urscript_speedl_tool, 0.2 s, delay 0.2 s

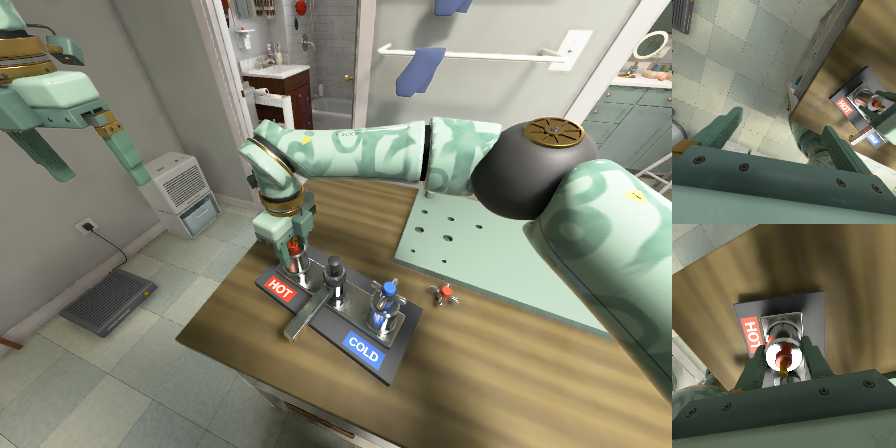R -84 353 293, 1 100 1, 50 -1 87, 47. L -339 169 284, 0 100 0, 100 0 -8, 110. Base. Camera 441, 0 69 73, 100 0 0

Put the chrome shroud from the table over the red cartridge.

speedl(in_tool([-0.002, 0.000, 0.002, 0.00, 0.00, 0.00]), a=5) # right
rq_move(104) # right
speedl(in_tool([0.000, 0.000, 0.000, 0.00, 0.00, 0.00]), a=5) # left
rq_move(0) # left
set_base([0.000, 0.000, 0.00])
